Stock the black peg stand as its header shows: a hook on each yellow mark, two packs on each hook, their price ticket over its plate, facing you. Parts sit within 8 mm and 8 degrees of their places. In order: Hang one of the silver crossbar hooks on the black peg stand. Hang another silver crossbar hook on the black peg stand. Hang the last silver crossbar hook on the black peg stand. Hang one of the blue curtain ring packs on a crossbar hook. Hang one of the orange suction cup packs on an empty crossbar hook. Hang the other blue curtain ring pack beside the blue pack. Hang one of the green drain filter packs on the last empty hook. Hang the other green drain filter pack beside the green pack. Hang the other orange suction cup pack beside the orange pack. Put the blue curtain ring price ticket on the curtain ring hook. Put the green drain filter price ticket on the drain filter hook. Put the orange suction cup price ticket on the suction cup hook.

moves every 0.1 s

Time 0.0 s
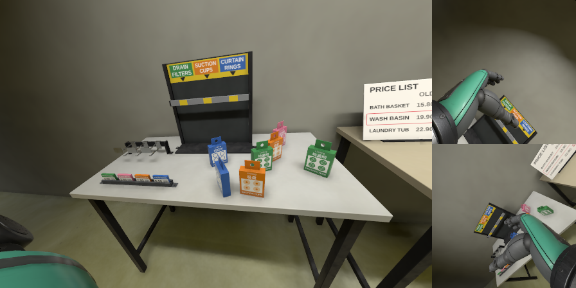C527 R551467286421500562559530575096t515488623i521606624m504606625r487607622l472604602e609537228 L404461317566486573574529439096t515512623i521394624m504394625r487393622l472396602e387558286 E530516

hold
R500498499 L500498499
R499494498e502492492 L499494498e501494502
R499488498e503485486 L498488497e502489503
R499482497e502479483 L498483497501500500500e503484502
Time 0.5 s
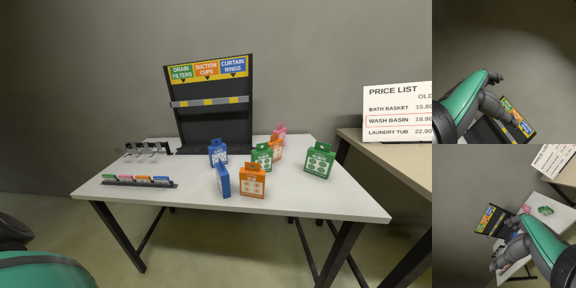C527 R551467286421500562559530575096t515488623i521606624m504606625r487607622l472604602e610536226 L404460317567486573574529439096t515512623i521394624m504394625r487393622l472396602e388558287 E530516

R499479497501500500500e501477483 L499480497e502481500
R499475498e499473485 L499475499e501476499
R500471500e498470486 L500471499e499471499
R500473500e498472488 L500474500e500474498
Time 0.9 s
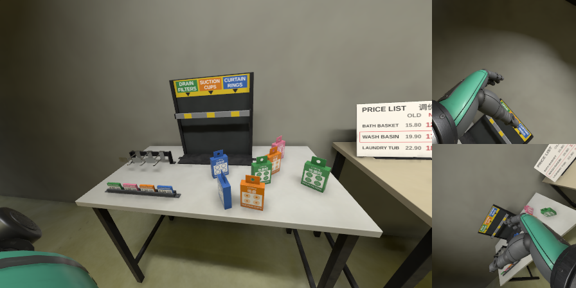C524 R553468290422499562559529575096t515488623i521606624m504606625r487607622l472604602e612536224 L407461322567485573573530439096t515512623i521394624m504394625r487393622l472396602e391559292 E530516

R500476500e498474489 L500476500e500477498
R500478500e498476490 L500478500e501479498
R501478501e498476490 L500477500e501478499
R501479500e498477490 L501479500e501480499
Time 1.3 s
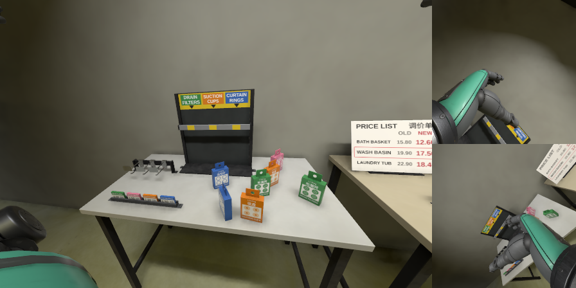C522 R556469294422499562559529575096t515488623i521606624m504606625r487607622l472604602e614537224 L409463326567485573573530439096t515512623i521394624m504394625r487393622l472396602e394561296 E530516

R501480500e498479492 L501480500e501481499
R500481500e498479493 L500480500e501481499
R500481501e498479493 L500480501e501481499
R500480501e498479493 L500480501e501481499
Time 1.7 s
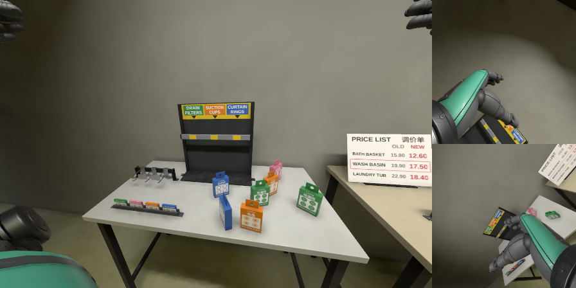C521 R558471297422499562560529575096t515488623i521606624m504606625r487607622l472604602e615538224 L411464330567485573573530438096t515512623i521394624m504394625r487393622l472396602e396562299 E530516

R501479500e498477494 L500479500e501479499
R501479500e498477494 L500478500e501479499
R501479500e498477494 L500478501e501479499
R500480501e498478494 L501479501e502480500
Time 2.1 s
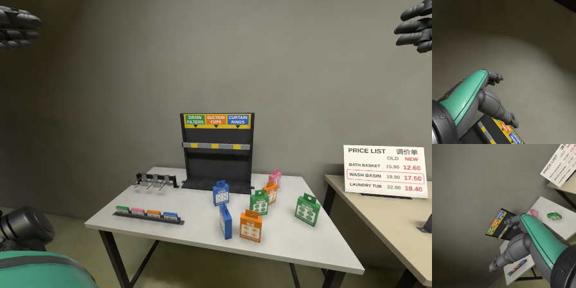C519 R560472300422499562560529575096t515488623i521606624m504606625r487607622l472604602e616539224 L413465333567485573573530438096t515512623i521394624m504394625r487393622l472396602e398563302 E530516

R500480501e498477494 L501480501e502480500
R501480501499500500500e498477495 L501480500e502479500
R501479500e499478495 L500480501e502479501
R501482500e499480496 L500481500e502481501
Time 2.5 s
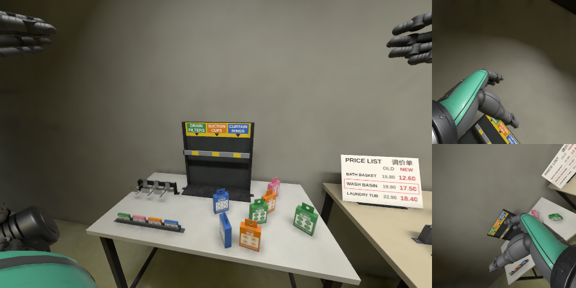C518 R561473303422500562559530575096t515488623i521606624m504606625r487607622l472604602e616539224 L415466335567486573573530438096t515512623i521394624m504394625r487393622l472396602e400564304 E530516

R500483500e499482496 L500483501e503482501
R500481501e499480496 L501481501e503480501
R500480501e499478495 L501480501e503479502
R501482501e500481495 L501482500e503480502
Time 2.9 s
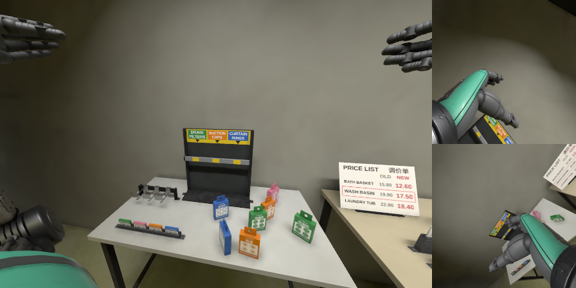C517 R562473305422500562560530575096t515488623i521606624m504606625r487607622l472604602e617539224 L416467337567486573573530438096t515512623i521394624m504394625r487393622l472396602e402565306 E530516

R501485500e500483496 L500484500e504483503
R501488500e500485495 L500487501499500500500e507486504
R500493501e501489494 L500492501e508490505
Le507495504
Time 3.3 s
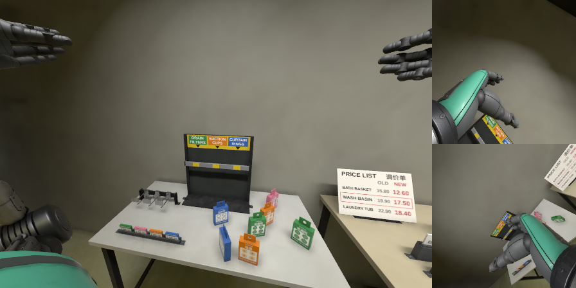C517 R563476306422500562560530575096t515488623i521606624m504606625r487607622l472604602e618540223 L417469339567486573573529438096t515512623i521394624m504394625r487393622l472396602e405566309 E530516

hold
hold
hold
B501501500
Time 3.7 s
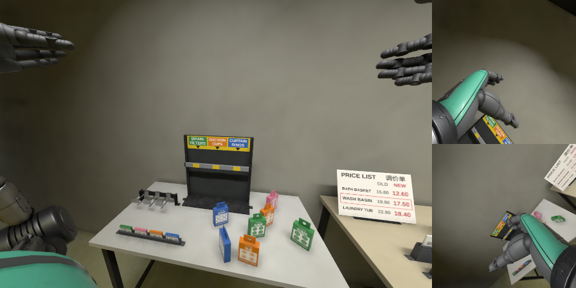C517 R563477306422500562560530574096t515488623i521606624m504606625r487607622l472604602e618541223 L417470339567486573573529438096t515512623i521394624m504394625r487393622l472396602e406567310 E530516

R500498499 B503507500
B507516499
B512526499
B518534499
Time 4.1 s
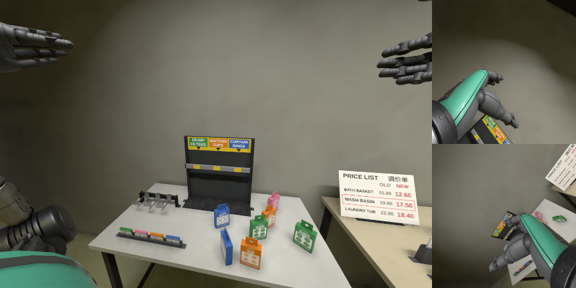C516 R563476306422499563560530575096t515488623i521606624m504606625r487607622l472604602e617541225 L417469339567486573573530438096t515512623i521394624m504394625r487393622l472396602e405567312 E530516

B522543499
B525551498
B527557498
B530560498
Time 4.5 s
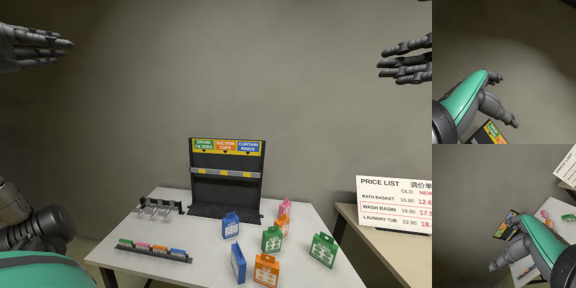C517 R563476306422500562560530575096t515488623i521606624m504606625r487607622l472604602e618540223 L417469339567486573573529438096t515512623i521394624m504394625r487393622l472396602e406567310 E530516

B531563498
B532565498
B532566498
B532565498
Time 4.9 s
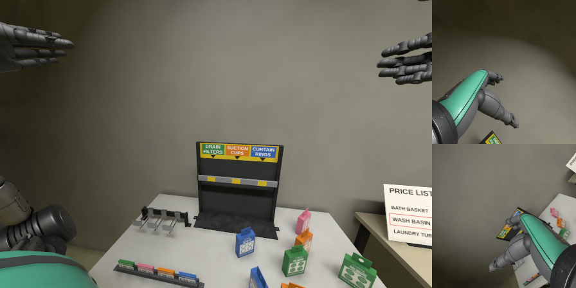C517 R563476306422500562560530575096t515488623i521606624m504606625r487607622l472604602e618540223 L417470339567486573573529438096t515512623i521394624m504394625r487393622l472396602e406567310 E530516

B531562498
B528558498
B525552498
B522545499
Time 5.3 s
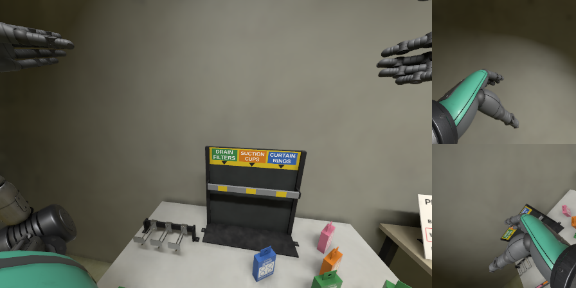C517 R563476306422500562560530574096t515488623i521606624m504606625r487607622l472604602e618540222 L417470339567486573573529438096t515512623i521394624m504394625r487393622l472396602e407566309 E530516

B519536499
B514528499
B509519499
hold
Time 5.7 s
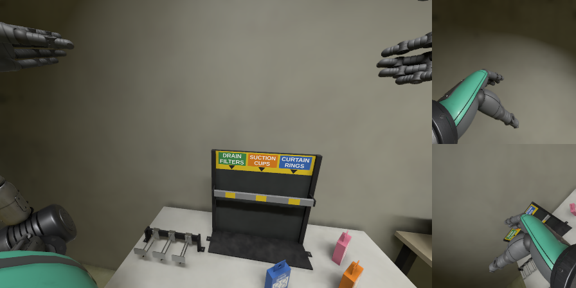C517 R563476306422500562560530574096t515488623i521606624m504606625r487607622l472604602e618540222 L417470339567486573573529438096t515512623i521394624m504394625r487393622l472396602e407566308 E530516

hold
hold
hold
hold
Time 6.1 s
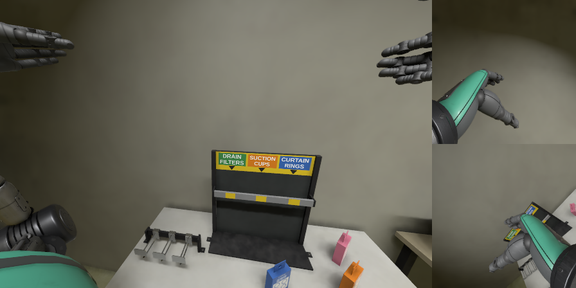C517 R563476306422500562560530575096t515488623i521606624m504606625r487607622l472604602e617540224 L417469339567486573573529438096t515512623i521394624m504394625r487393622l472396602e406567311 E530516

hold
hold
hold
hold
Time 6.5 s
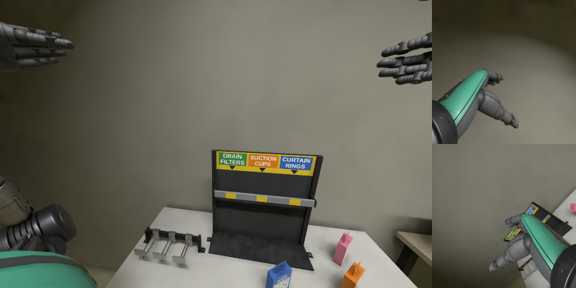C517 R563476306422500562560530574096t515488623i521606624m504606625r487607622l472604602e618540222 L417470339567486573573529438096t515512623i521394624m504394625r487393622l472396602e407566309 E530516

hold
hold
hold
Li501500500r500505501
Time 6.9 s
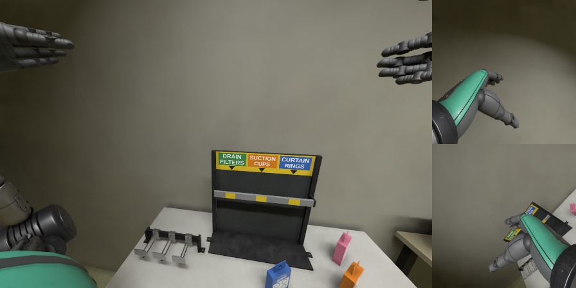C517 R563476306422500562560530575096t515488623i521606624m504606625r487607622l472604602e618540223 L417469339567486573573529438096t515512623i521394624m504394625r487393622l472396602e406567310 E530516

Lm501500500r500528499l501515506
Li502500500m502500500r501560478l505546502
Lr502560452l507564478
Lr503537447l506549454
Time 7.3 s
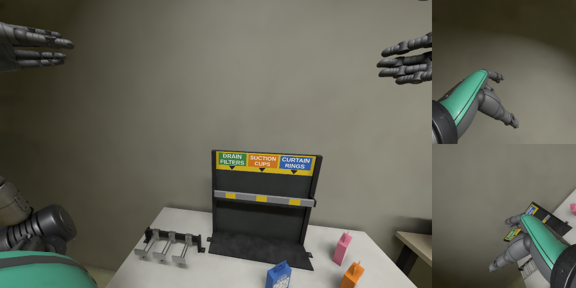C517 R563476306422500562560530575096t515488623i521606624m504606625r487607622l472604602e618540223 L417469339567486573573529438096t515512623i523395624m506394625r488451602l475440605e406566310 E530516

Lr502509465l503521458
Ll500500478
Ll500499493
L500503501t500496501i501507501m500504500r500500499l501500496
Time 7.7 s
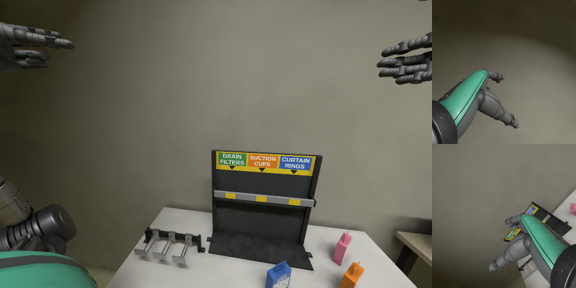C517 R563476306422500562560530575096t515488623i521606624m504606625r487607622l472604602e618540223 L417469339567486573573529438096t515512623i523394624m506394625r490460567l478461562e406566310 E530516

L500509503499502502500t500490501i501513501m500510500r500500499l501500497
L501520507497503505500t500489501i500514501m500512500
L501533513495505508500t500488500i500512500m500512500
L501543517494507510500t500488500i500512500m500512500
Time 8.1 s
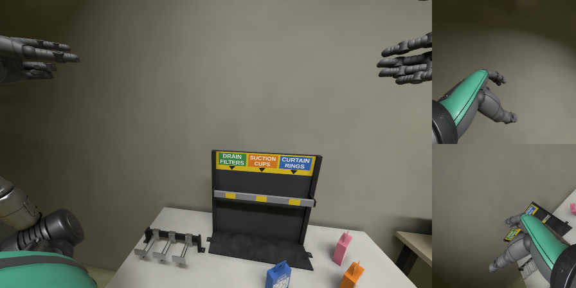C517 R563476306422500562560530575096t515488623i521606624m504606625r487607622l472604602e618540223 L417477342571493570569531434078t515501624i524410626m506406625r490460566l479461560e410572311 E530516

L501549519493508511500t500487500i500511500m500512500
L502552519493508511500t500486500i500511500m500512500
L502553519493507511500t500488500i500512500m500512500
L502552519493507511500t500490500i500511500m501512500
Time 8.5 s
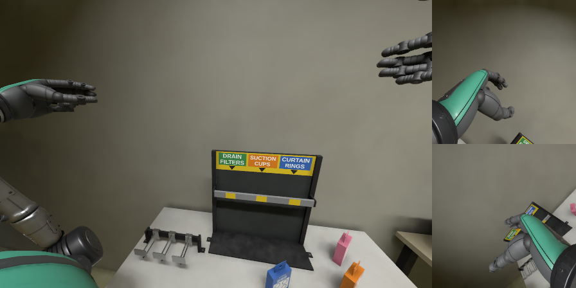C517 R563476306422500562560530575096t515488623i521606624m504606625r487607622l472604602e618540223 L418499349578510562556534424048t515485624i524424626m506421625r490460566l479461560e419584309 E530516

L501552519493507511500t500491500i500506500m501507500
L501552519493507511500t500498500i500503500m500505500
L501553520494507510500t500497500m500503500
L502553520494507510500t500501500i500502500m500501500
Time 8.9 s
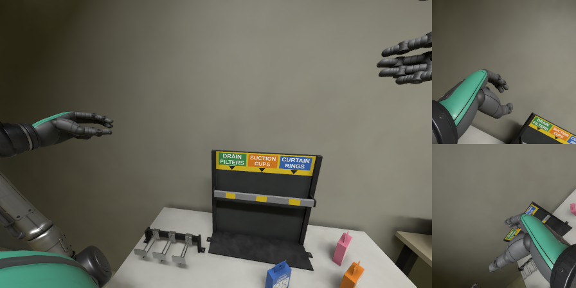C517 R563476306422500562560530575096t515488623i521606624m504606625r487607622l472604602e618540223 L419521356581527553543534416034t515479624i524430626m506429625r490460566l479461560e425594304 E530516

L501553519494506510500t500494499i500503499m500503499r500500499l500500499
L501552519494506510500t500498500i500500499m500501500r500501500l501500500
L501553519494506509500t500495499i500501499m500503499r500500499
L502553519494506509500t500500501i500498500m500500501r500500501l500500501
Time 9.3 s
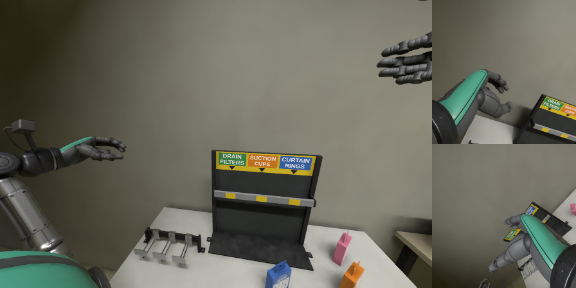C517 R563476306422500562560530575096t515488623i521606624m504606625r487607622l472604602e618540223 L419543364581541542531532410029t515475624i524432625m506431625r490460566l479461559e429601298 E530516

L501553519494506509500
L501553519494506509500i500499501
L501553519495506509500t500501500
L501553518495505509500
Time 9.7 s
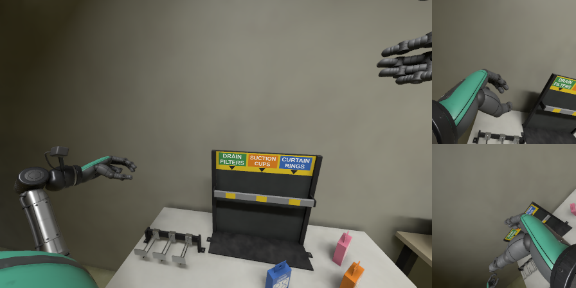C517 R563476306422500562560530575096t515488623i521606624m504606625r487607622l472604602e618540223 L420565371578554532519528406030t515475625i524431625m506431626r490460567l478461560e430605292 E530516

L501554518495505509500
L501554518495505509500
L500554518495505509500
L500554518495505508500
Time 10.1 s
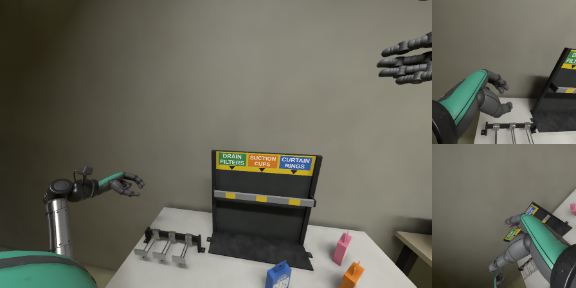C517 R563476306422500562560530575096t515488623i521606624m504606625r487607622l472604602e618540223 L420587378573565521508523403030t515476625i524431626m506431626r490460567l478461560e429607288 E530516

L500554518495505508500
L500554517495505508500
L499553517495505509500
L499554517495505509500
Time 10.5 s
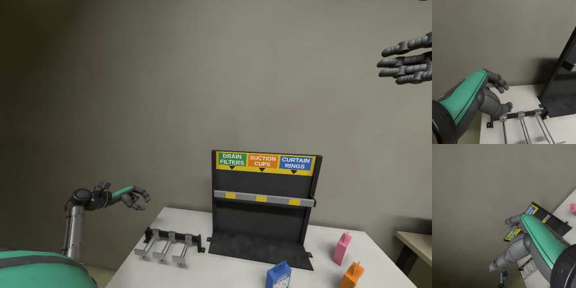C517 R563476306422500562560530575096t515488623i521606624m504606625r487607622l472604602e618540223 L420610384567574511498516401030t515476625i524431626m506431626r490460567l478461560e427606288 E530516

L498554516495505509500
L498554515495505509500
L497554515496505509500
L497550513496504508500
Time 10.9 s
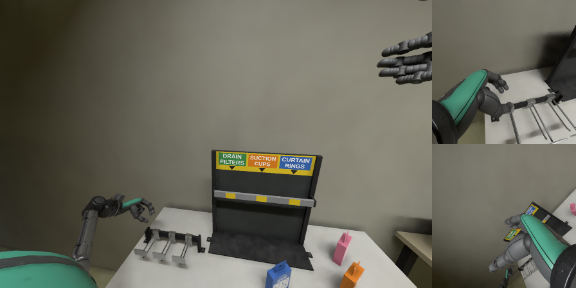C517 R563476306422500562560530575096t515488623i521606624m504606625r487607622l472604602e618540223 L419632390558581500489508401030t515476625i524431626m506431626r490460567l478461560e424602293 E530516

L497542510496503507500
L497530507497503505500
L498518504499502504500
L498509503
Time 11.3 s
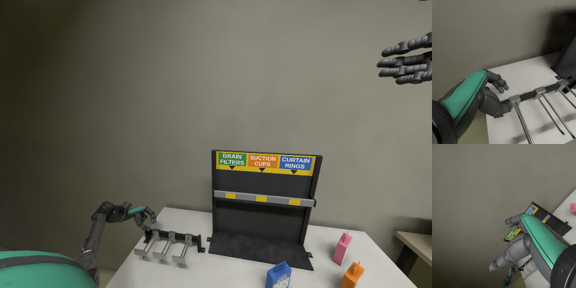C517 R563476306422500562560530575096t515488623i521606624m504606625r487607622l472604602e618540223 L418646393552585494484503401030t515476625i524431626m506431626r490460567l478461560e423598298 E530516

L500504501500500501500
L500500500
hold
hold
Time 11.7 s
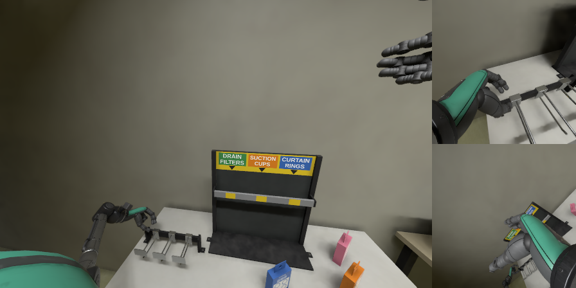C517 R563476306422500562560530575096t515488623i521606624m504606625r487607622l472604602e618540223 L418647393551586494483503401030t515476625i524431626m506431626r490460567l478461560e423598299 E530516

hold
L503506499
L506512498499500501500
L509517497
L510517498
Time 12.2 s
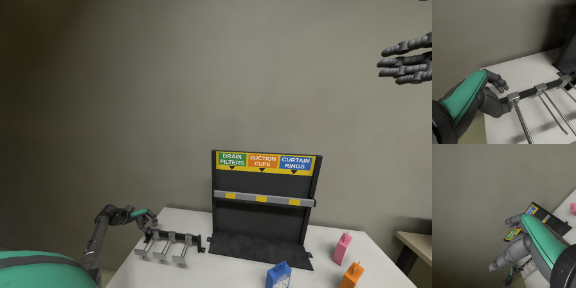C517 R563476306422500562560530575096t515488623i521606624m504606625r487607622l472604602e618540223 L420651392551586493483502401030t515476625i524431626m506431626r490460567l478461560e424599298 E530516

L508514499
L504507500
L502502500
hold
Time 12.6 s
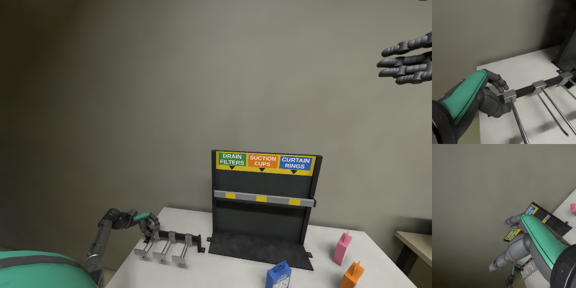C517 R563476306422500562560530575096t515488623i521606624m504606625r487607622l472604602e618540223 L422655392551586493483502401030t515476625i524431626m506431626r490460567l478461560e426599298 E530516

hold
hold
L500500500
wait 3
Lt500494500i500506500m500506500
hold
Lt500494500i500506500m500506500
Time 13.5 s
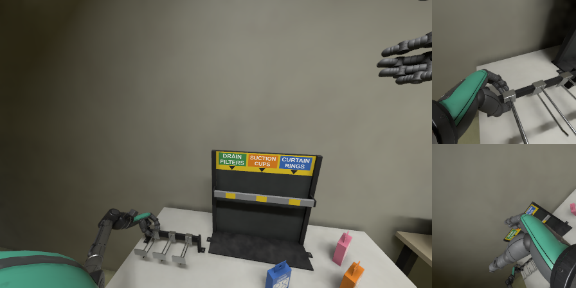C517 R563476306422500562560530575096t515488623i521606624m504606625r487607622l472604602e618540223 L422655392551586493483502401022t515472625i524435626m506435626r490460567l478461560e426599298 E530516

Lt500495500i500506500m500506500
Lt500495500i500506500m500506500
Lt500495500i500506500m500506500
Lt500497499i499503499m500503498r500500499
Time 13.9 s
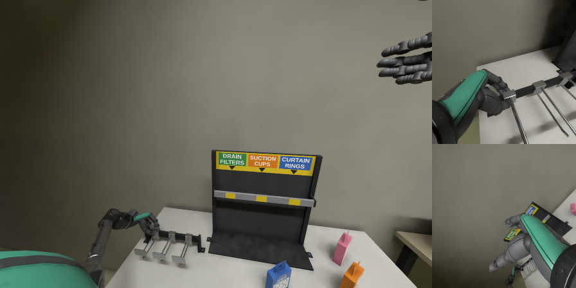C517 R563476306422500562560530575096t515488623i521606624m504606625r487607622l472604602e618540223 L422655392551586493484502401014t515469625i524440626m507440627r490460567l478461560e426599298 E530516

Lt501490497i499505498m499505497r500500498l501500498
Lt502484494i498508496m499508495r500500497l501500497
Lt502482494i498509497m499509496r500500497
L500496499i498510497m500510496r500500497l501500497
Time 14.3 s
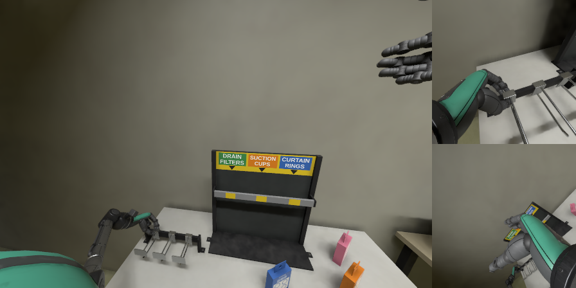C517 R563476306422500562560530575096t515488623i521606624m504606625r487607622l472604602e618540223 L422655392551586493483502401012t515467624i523440626m506440625r490460563l479461557e426599298 E530516

L500489499500501500500r500500497
L500481500r500500497l501500498
L500477499r500500497l500500498
L502474499
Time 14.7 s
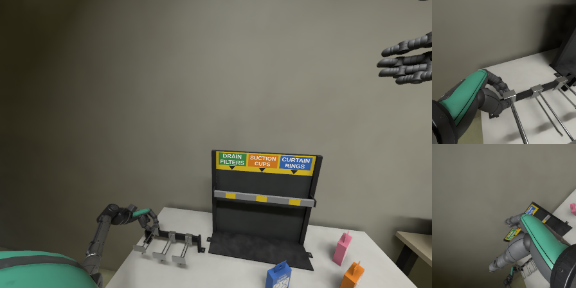C517 R563476306422500562560530575096t515488623i521606624m504606625r487607622l472604602e618540223 L422648392550586493483502402012t515467624i523441626m507441626r490460560l479461554e425600297 E530516

L505472498m499509496r500499497l500500498
L515468497e506507495
L528465495499500499500t502482494i499509497r500499498l500499498e512511492
L539463493e516513491
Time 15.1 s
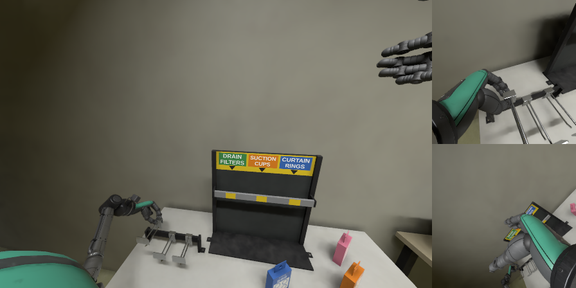C517 R563476306422500562560530575096t515488623i521606624m504606625r487607622l472604602e618540223 L430635391551586493483502401011t515467624i524441626m507441626r490459558l479460552e428603294 E530516

L545464491
L547466489r499499499l500499499
L548469488
L549472488
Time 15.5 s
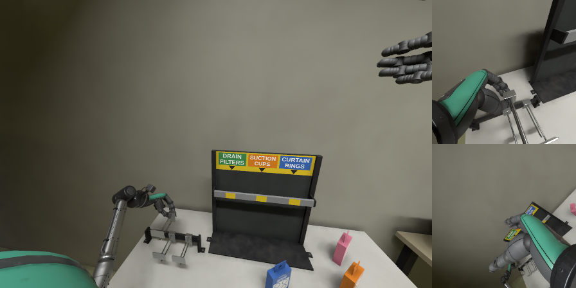C517 R563476306422500562560530575096t515488623i521606624m504606625r487607622l472604602e618540223 L448622386550586493483501401011t515467624i524441626m507441626r490458557l478459551e434608290 E530516

L550474488r500498499l500499499
L551475488
L552477487
L553478487
